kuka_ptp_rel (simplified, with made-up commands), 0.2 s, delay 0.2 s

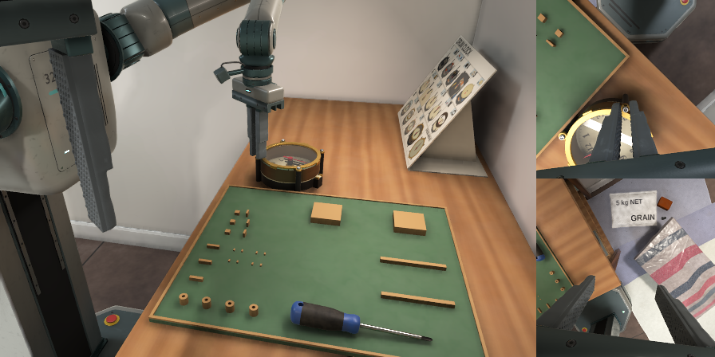R joints 150 71 -116 105 -63 115 -109, 428 -487 348, 0 0 -100, -58 -81 0, 92. L joints 117 49 -118 139 -83 73 -43, 408 224 81, 0 0 -100, -78 62 0, 13. Torso joints 618. Base. Camera 626 -665 508, -19 86 -48, 98 21 0

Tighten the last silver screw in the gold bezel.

L: PTP_REL {A1 0.86, A2 -0.19, A3 -1.03, A4 -0.03, A5 0.18, A6 -0.77, A7 22.90}
